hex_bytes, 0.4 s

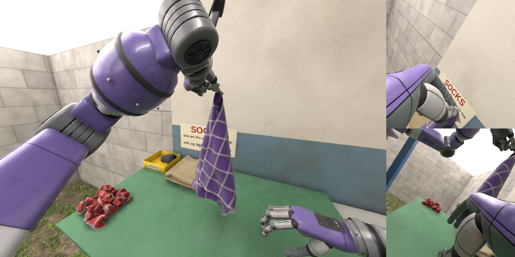R 210 354 237, -51 82 26, -73 -57 37, 51, tips 14 14 124, 21 80 125, 3 80 126, -13 80 122. L 66 -16 409, 70 42 58, 64 0 -77, 0, tips 13 -41 124, 16 -54 125, 6 -45 62, -10 -43 56. Base. Head 25 15. Camera 1336, 0 26 97, 100 0 0

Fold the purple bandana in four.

8008008008008008007698008008008008008008008008008008008008177CD81591A6A492CFFF800800800800800800800800800800800800800800800800800
